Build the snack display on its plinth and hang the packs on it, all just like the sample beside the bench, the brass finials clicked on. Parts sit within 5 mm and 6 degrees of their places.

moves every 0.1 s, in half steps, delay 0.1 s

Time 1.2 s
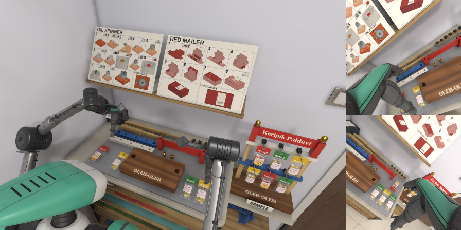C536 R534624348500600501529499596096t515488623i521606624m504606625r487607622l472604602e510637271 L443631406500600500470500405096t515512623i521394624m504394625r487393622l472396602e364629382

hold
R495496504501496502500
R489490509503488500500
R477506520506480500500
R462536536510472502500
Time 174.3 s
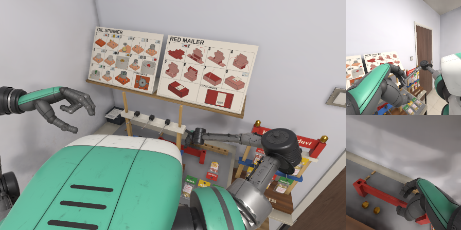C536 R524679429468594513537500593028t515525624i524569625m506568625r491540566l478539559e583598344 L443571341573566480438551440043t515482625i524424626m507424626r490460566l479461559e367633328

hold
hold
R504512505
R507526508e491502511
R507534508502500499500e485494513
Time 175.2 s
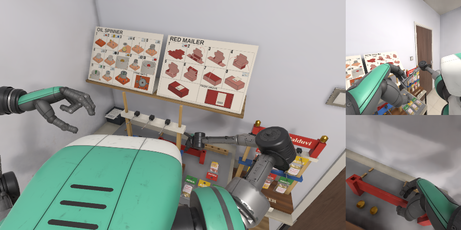C536 R525687431468594514538499593028t515525624i524569625m506568625r491540566l478539559e581599347 L442571341573566480438551440043t515482625i524424626m507424626r490460566l479461559e367633328

hold
hold
Rt500502500i500499500m500497500
Rt500504500i500496500m500495500
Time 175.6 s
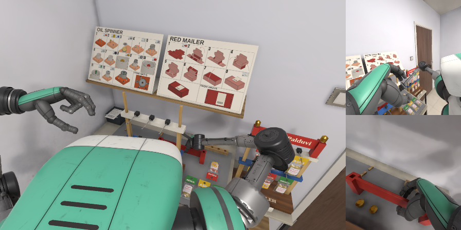C536 R525689431468594514538499593028t515525624i524569625m506568625r491540566l478539559e580600347 L443571341573566480438551440043t515482625i524424626m507424626r490460566l479461559e367633329

Rm500495500
Rt500504500i500496500m500495500
Ri500496500m500495500
Rt500503500i500496500m500495500
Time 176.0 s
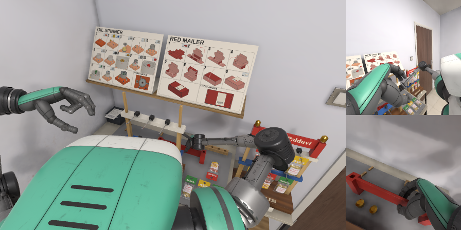C536 R525689431468594514538499593020t515529624i524565625m506563625r491540566l478539559e580600347 L443571341573566480438551440043t515482625i524424626m507424626r490460566l479461559e367633329

Rt500503500i500496500m500495500
Rt500503500i500496500m500495500
Rt500503500i500496500m500495500
Rt500503500i500496500m500494499
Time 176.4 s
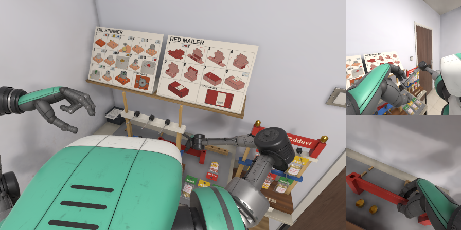C536 R525689431468594514538499593011t515532624i524560625m506557626r491540566l478539559e580600347 L443571341573566480438551440043t515482625i524424626m507424626r490460566l479461559e367633329

Rt500504500i500496500
Rt500499500i500496500m500500499
Ri500495500
Ri500495500
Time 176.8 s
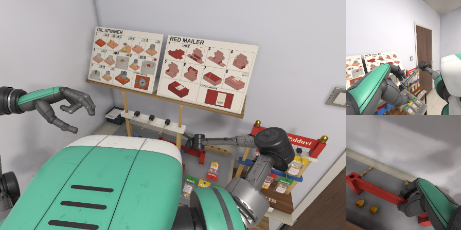C536 R525689431468594514538499593006t515533625i524555625m507554626r491540566l478539559e580600347 L443571341573566480438551440043t515482625i524424626m507424626r490460566l479461559e367633329

Rt500510498i499498499m500495499
Rt501519494i498495497m499492497r499500497l501500498
Rt502525491i498492496m499490495
Ri498491495m499489494r500500497l501500497
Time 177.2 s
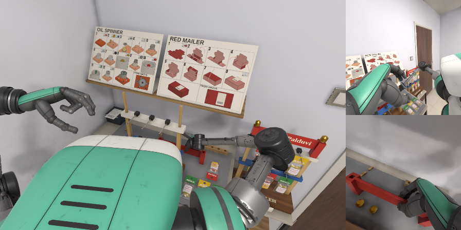C536 R525689431468594514538499593004t515534624i523553625m507553625r490540565l479539559e580600347 L443571341573566480438551440043t515482625i524424626m507424626r490460566l479461559e367633329

Ri498490496r500500497
Rl501500498
Rr500500497l500500498
hold
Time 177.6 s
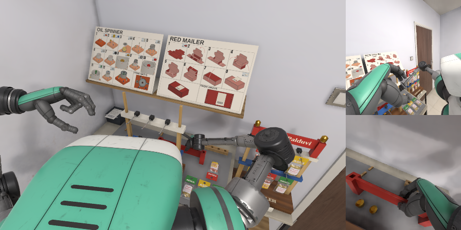C536 R525689431468594514538499593003t515535624i524553625m508553625r490540561l479540555e580600347 L443571341573566480438551440043t515482625i524424626m507424626r490460566l479461559e367633329

Rr500501497l500500498
hold
Rr500501498l500501498
R500494500 L501502502
R500476500 L508510506502504506500
R502454499t502521492m498489494r500501499l500501499 L519522513506508510500
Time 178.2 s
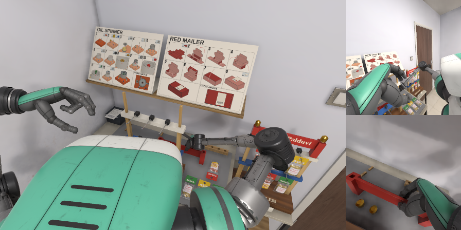C536 R525688431468594514538499593003t515535624i524553625m508553625r490541557l478540552e580600347 L443571341573566480438551440043t515482625i524424626m507424626r490460566l479461559e367633329

R506428495498498501500 L541538523508510515500
R514410488497496500500 L563548533511512519500
R528404478492500499500r499501499l500501499 L578544535516514521500
R542410463487506498500 L587538536517514522500
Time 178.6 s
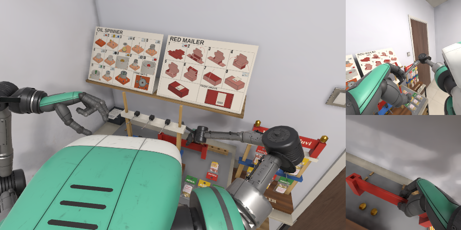C536 R527674429468594513537500593003t516535624i524553625m508553625r490542557l478541552e584593341 L451579346564574479428547449043t515482625i524424626m507424626r490460566l479461559e371633333

R553420451485510498500 L591532534518512521500
R560430445483512499500 L593528533518512521500
R568438441483512502500 L591530534517512520500
R571442438483510502500 L587536538516514518500
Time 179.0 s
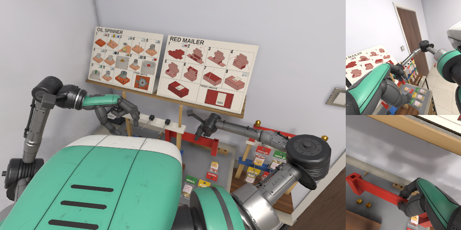C536 R537657419469595506543508590003t516535624i524553625m508553625r490542556l478542551e592592327 L469587354548586483416540462043t515482625i524424626m507424626r490460566l479461559e382628343

R571446435484506503500 L573550537512514516500
R571448435487502503500 L554560535508512515500
R567450434490492504500 L532556528504510510500
R561452436492482507500e503644479 L513540518501506507500
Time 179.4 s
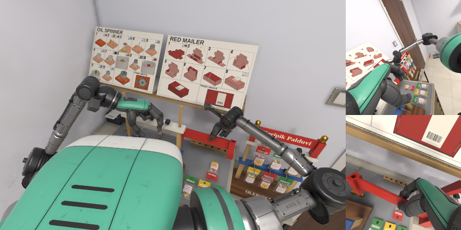C536 R553645405467594498547519586003t516535624i524553625m508553625r490542556l478542551e602610313 L485598361535593486408531475043t515482625i524424626m507424626r490460566l479461559e393626349

R549462444497472508500e491608484 L502520509
R539474453501466507500t502521492i498491496m497488494r500501500 L498506501
R522482465505464506500 L499500498500500500500
R512490474505464506500
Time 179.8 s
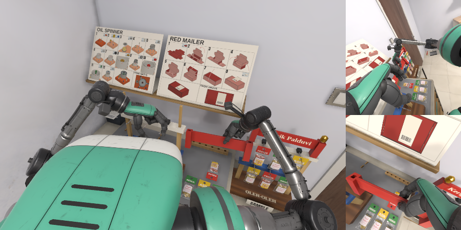C536 R563637393463592490529522593003t516535624i524553625m508553625r490543556l478542551e601636310 L486604364532594485407528478043t515482625i524424626m507424626r490460566l479461559e395628349

R504496480505464506500
R498500486508464506500
R492504488508464506500
R489508488507464505500
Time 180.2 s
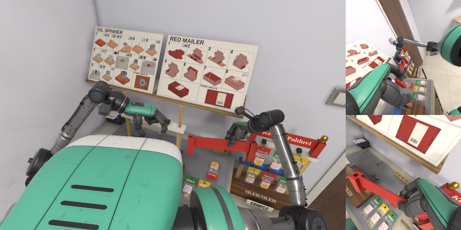C536 R564636388462591485502517598003t516535624i524553625m506552625r490543556l478542551e599643309 L486604364531594485407528478043t515482625i524424626m507424626r490460566l479461559e395628349

R488510489507464505500
R485514492507464505500
R482516492507462505500
R481518493507464505500
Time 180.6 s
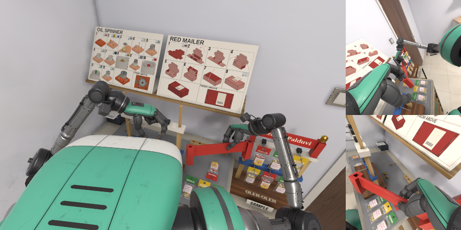C536 R562638386464591479474511596003t516535624i524553625m506552625r490543556l478542551e597646310 L486604364531594485407528478043t515482625i524424626m507424626r490460566l479461559e395628350

R479520494507464505500
R478522493508464503500
R475526493507464502500
R473528494507464502500
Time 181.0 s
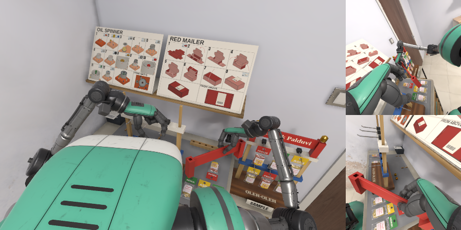C536 R557643384468591475448505586003t516535624i524553625m506552625r490543556l478542551e596649311 L486604364531594485407528478043t515482625i524424626m507424626r490460566l479461559e395628349

R475530495507464502500
R473532494506464500500
R472532492506464500500
R472534492506462500500
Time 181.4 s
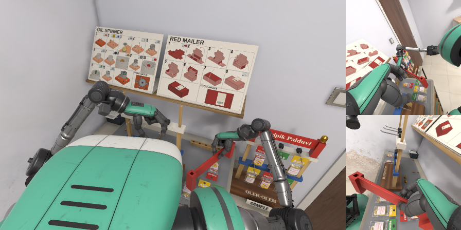C536 R552650383475593472427501568003t516535624i524553625m506552625r490543556l478542551e595650312 L486604364531594485407528478043t515482625i524424626m507424626r490460566l479461559e395628349

R472536492506464500500
R473536494504466499500
R480528496504472499500e499496511
R487516498503482500500
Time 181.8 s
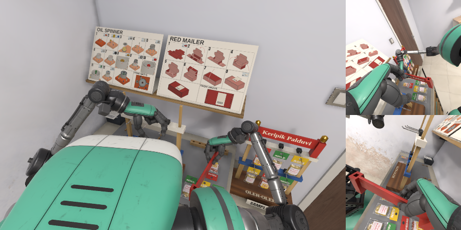C536 R546658381484594470411499546003t516535624i524553625m506552625r490543556l478542551e594651315 L486604364531594485407528478043t515482625i524424626m507424626r490460566l479461559e395628350

R494506500500492500500
R499500498500498500500
hold
hold
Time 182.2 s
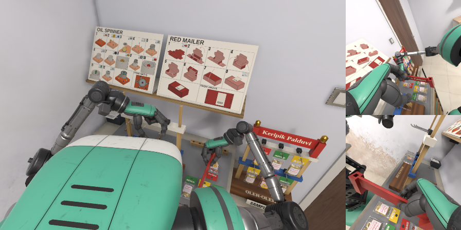C536 R545660381487594470407499538003t516535624i524553625m506552625r490543556l478542551e594650316 L486604364531594485407528478043t515482625i524424626m507424626r490460566l479461559e395628350

R494500487
R486500472
R482498458
R481496448
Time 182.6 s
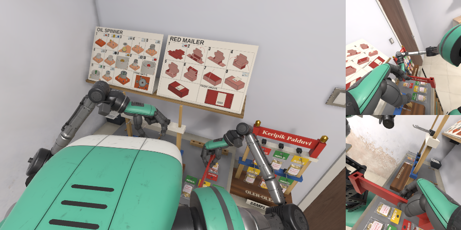C536 R543660378487594470408499538003t516535624i524553625m506552625r490543556l478542551e594652314 L486604364531594485407528478043t515482625i524424626m507424626r490460566l479461559e395628350

R482498452
R487500467
R494500484t501521492i497490496
hold
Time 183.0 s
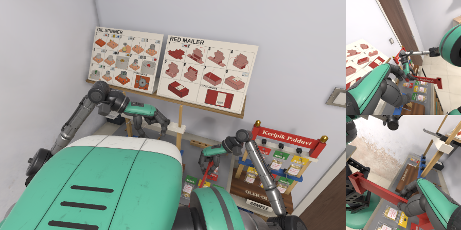C536 R540660369487595470408499538003t516535624i524553625m506552625r490543556l478542551e593656308 L486604364531594485407528478043t515482625i524424626m507424626r490460566l479461559e395628350

hold
R500498500
L502500499t500497500i500504500m500504500
L511508501504506502500t500494500i500506500m500506500
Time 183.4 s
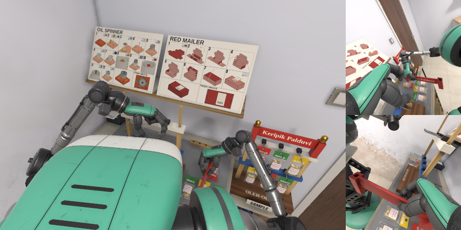C536 R539660368487594470408499538003t516535624i524553625m506552625r490543556l478542551e593656308 L486604364531594485407528478043t515482625i524424626m507424626r490460566l479461559e395628350

L527522503507510502500i500506500
L549546502508514503500t500495500i500504500m500505500
L570568498508520503500t500494499i500504499m499504499
L580576491511526504500t500499500i500501500m500502500e533510508
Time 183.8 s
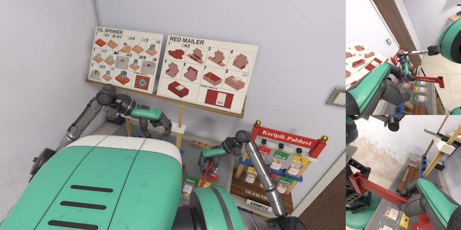C536 R539660368487594470408499538003t516535624i524553625m506552625r490543556l478542551e593656308 L492609364529595487405527485031t515477625i524431626m507430626r490460566l479461559e399629351

L583574486511530504500t500499500e538502510
L579570481512532505500t500501500
L577568475514534507500
L575566474515534508500
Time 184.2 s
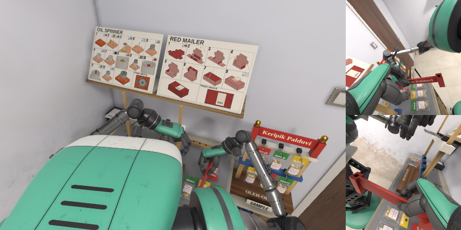C536 R539660368487594470408499538003t516535624i524553625m506552625r490543556l478542551e593656308 L509626362523597489403524508028t515474624i524431626m507432626r490460566l479461559e409632353

L573568471515534508500
L569572466518532511500e552478505
Rt500521492 L562574467519528513500e541452507
L543560476516520512500e531452505
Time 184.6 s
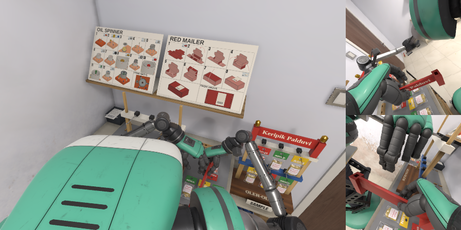C536 R540660368487594470408499538003t516535624i524553625m506552625r490543556l478542551e593656308 L525641355514599496407514535028t515475624i524431626m507432626r490460566l479461559e423631354

L527542485511512509500e521464503
L512520492505506503500e510480502
L502506499
hold
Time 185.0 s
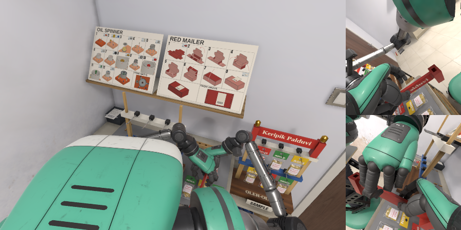C536 R540660368487594470408499538003t515535624i524553625m506552625r490543556l478542551e593656308 L532651352506600503411504546028t515475624i524431626m507432626r490460566l479461559e428624355

hold
L502512499500498500500e498490501
L504526499501496502500e496484501
L504534499e496484501
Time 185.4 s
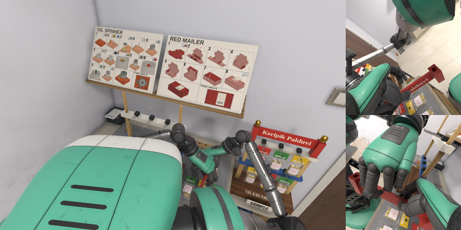C536 R539660368487594470408499538003t515535624i524553625m506552625r490543556l478542551e593656308 L532652352507600503411504546028t515475624i524431626m507432626r490460566l479461559e428623355

L503536500500498500500e496484501
L501532502e498490501
L501524502e498494501
Le500496500
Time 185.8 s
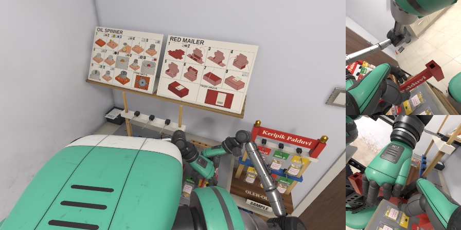C536 R539660368487594470408499538003t515535624i524553625m506552625r490543556l478542551e593656307 L533660352506600504410504544028t515475624i524431626m507432626r490460566l479461559e427620355

L500504500
hold
L499500498t500498501i500504500m500504500
Lt500496501i500506500m500506500
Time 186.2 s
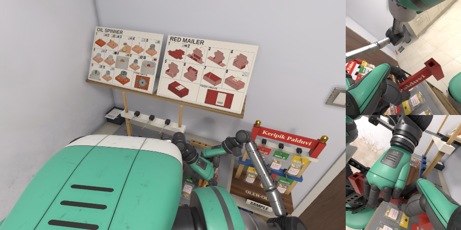C536 R539660368487594470408499538003t515535624i524553625m506552625r490543556l478542551e593656307 L533662352506600504410504544028t515475624i524431626m507432626r490460566l479461559e427619355

Lt500495500i500506500m500506500
Lt500494500i500506500m500506500
Lt500494500i500506500m500506500
Lt500495500i500506500m500506500
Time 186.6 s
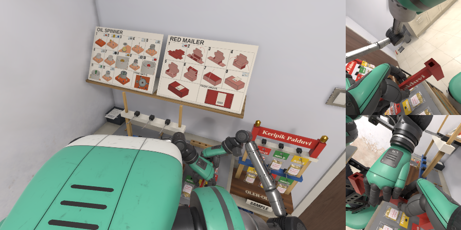C536 R539660368487594470408499538003t515535624i524553625m506552625r490543556l478542551e593656307 L533662352506600504410504544016t515470625i524438626m507439626r490460566l479461559e427619355

Lt500494500i500507500m500506500
Lt500494499i500507499m500506499
Lt500497499m500502499
Rt500520493i497489495m499488493 Lt501490496i499504498m499505497r500500499l500500499
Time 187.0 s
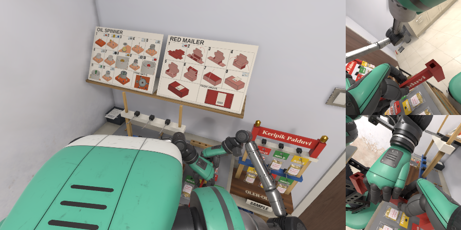C536 R539660368487594470408499538003t515535624i524554625m506552625r490543556l478542551e593656307 L533661352506600504410504544005t515465625i524445626m507445626r490460566l479461559e427619355

Lt502482493i498507496m499508495r500500497l500500497
Lt503476490i497510495m499511494
Rt500522492m503487492 Lt503477491i497510496r500500497l501500497
Lr500500497l501499498
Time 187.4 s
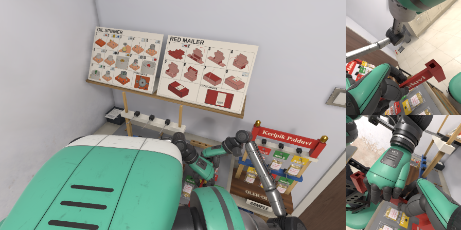C536 R539660368487594470408499538002t515534624i523553625m502551624r490543556l478542551e593656307 L533662352506600504410504544003t515463624i524446625m507445625r490460563l479461557e427619355

Ri498490496m502488493 Ll501499498
Rm499491495 Lr500500497l500500498
hold
Lr500499497l500500498
hold
